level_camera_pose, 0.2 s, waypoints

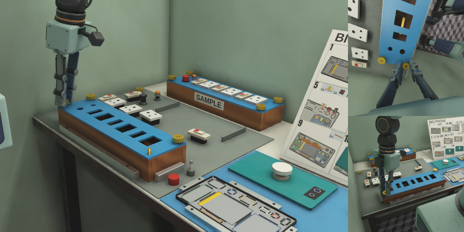R -260 315 873, -17 98 5, -29 0 -96, 22. Base. Camera 1200, 1 38 92, 100 -2 0
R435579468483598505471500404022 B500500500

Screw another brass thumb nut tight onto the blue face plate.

R435579468483598505471500404037
